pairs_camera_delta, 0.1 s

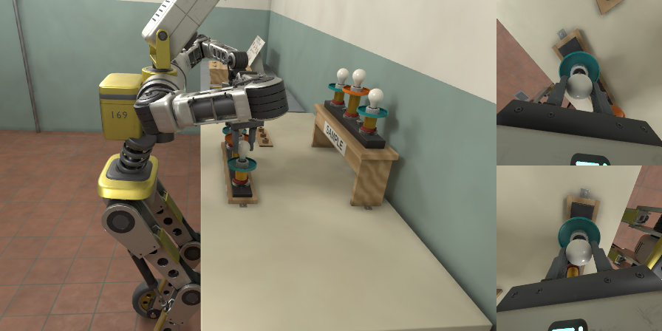R -16 -56 1190, -7 90 43, -88 15 -45, 43. L -50 -193 1455, -7 90 43, 78 31 -54, 43. Base. Camera 618, 7 -90 -43

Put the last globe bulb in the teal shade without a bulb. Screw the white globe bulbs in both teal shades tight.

R: position x=+0 y=+0 z=-1 rotation rx=-0.4 ry=-0.9 rz=-0.5 grip=+13 | L: position x=+0 y=+2 z=+1 grip=-6 | base forward=+0 left=+0 turn_left=+0.0
